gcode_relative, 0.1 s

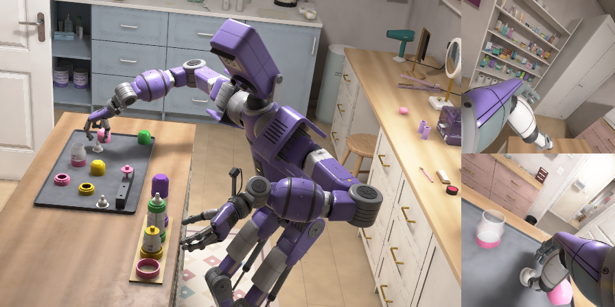R 418 -573 60, 0 0 -100, 78 -62 0, 37, tips 15 21 124, 24 73 125, 6 73 125, -10 40 66. L 512 380 257, 81 -41 -42, -44 -90 0, 80, tips 15 1 124, 24 -94 125, 6 -94 125, -10 -41 66. Base. Camera 1128 1507 1155, -48 -75 -46, -86 49 10

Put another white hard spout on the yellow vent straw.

T1 G91 G1 X0.1 Y0.1 Z-9.7 A0.0 B0.0 C0.0 S29.3
T1 M100 (thumb) 0.1 1.6 0.0
T1 M100 (index) 0.0 -2.0 0.0
T1 M100 (middle) 0.0 -2.0 0.0
